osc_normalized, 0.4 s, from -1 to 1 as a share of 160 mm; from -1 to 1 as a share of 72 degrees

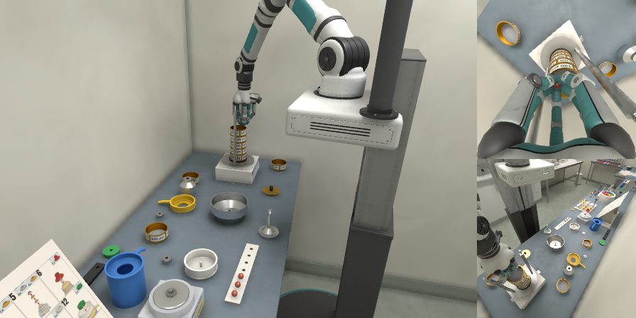R 500 -343 278, 0 0 -100, 99 15 0, 12, tips 0 -13 148, 14 -4 148, 9 12 148, -8 12 147, -13 -4 147. Base. Camera -40 1046 749, 34 -85 -41, -92 -38 1

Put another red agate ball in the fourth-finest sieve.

[0.129, 0.022, -0.155, 0.000, 0.000, 0.000, 0.99, 0.000, 0.000, 0.000, 0.000, 0.000, 0.000, 0.000, 0.000, 0.000, 0.000, 0.000, 0.000, 0.000, 0.000, 0.000, 0.000, 0.000, 0.000]
